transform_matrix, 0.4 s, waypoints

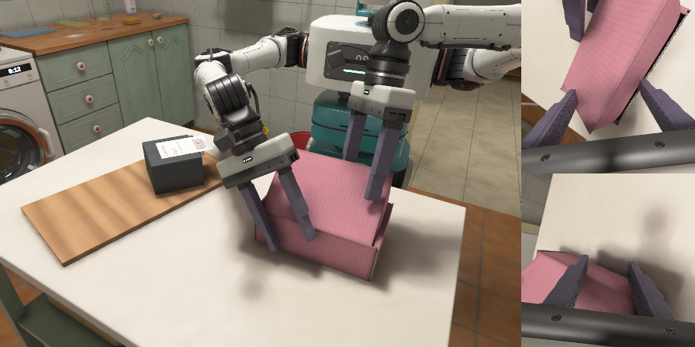R 648 -10 55, 20 55 -81, 9 -84 -54, 60. L 541 73 127, 28 -2 -96, -81 -53 -23, 96. Base. Camera 1088 117 469, -78 -33 -53, -40 92 2
right matrix: 0.976 0.091 0.199 0.648 -0.033 -0.837 0.546 -0.010 0.217 -0.540 -0.814 0.055; gripper: 0.060
left matrix: 0.509 -0.813 0.282 0.541 -0.845 -0.535 -0.018 0.073 0.165 -0.230 -0.959 0.127; gripper: 0.096
base: 0.000 0.000 0.000

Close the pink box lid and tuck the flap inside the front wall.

right matrix: 0.976 0.094 0.196 0.647 -0.029 -0.837 0.547 -0.010 0.215 -0.540 -0.814 0.054
left matrix: 0.531 -0.838 0.130 0.539 -0.844 -0.536 -0.009 0.073 0.077 -0.104 -0.992 0.108; gripper: 0.093
